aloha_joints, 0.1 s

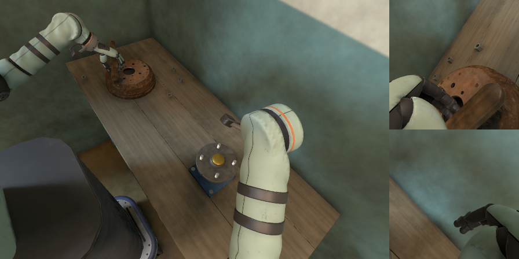R joints 40 35 -22 105 64 -111 73, 539 -201 225, 0 0 -100, 100 0 0, 81, tips 13 -10 103, 18 89 104, 3 90 105. L joints 3 31 21 102 76 -92 -1, 415 425 98, 1 0 -100, -95 32 -1, 23, tips 9 -21 104, 16 -57 105, 4 -58 105. Torso joints 299. Base. Camera 234 -257 632, 41 40 -82, 78 -61 10
[0.049, 0.536, 0.360, 1.786, 1.330, -1.599, -0.022, 0.29, 0.009, -0.021, 0.104, 0.016, -0.057, 0.105, 0.004, -0.058, 0.105, 0.707, 0.609, -0.378, 1.841, 1.110, -1.942, 1.280, 1.00, 0.013, -0.010, 0.103, 0.018, 0.089, 0.104, 0.003, 0.090, 0.105, 0.299, 0.000, 0.000, 0.000]

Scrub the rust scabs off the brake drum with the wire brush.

[0.072, 0.552, 0.371, 1.720, 1.350, -1.590, -0.065, 0.10, 0.017, -0.060, 0.084, 0.017, -0.031, 0.094, 0.004, -0.044, 0.099, 0.714, 0.605, -0.381, 1.834, 1.110, -1.945, 1.281, 1.00, 0.013, -0.010, 0.103, 0.018, 0.089, 0.104, 0.003, 0.090, 0.105, 0.298, 0.000, 0.000, -0.001]
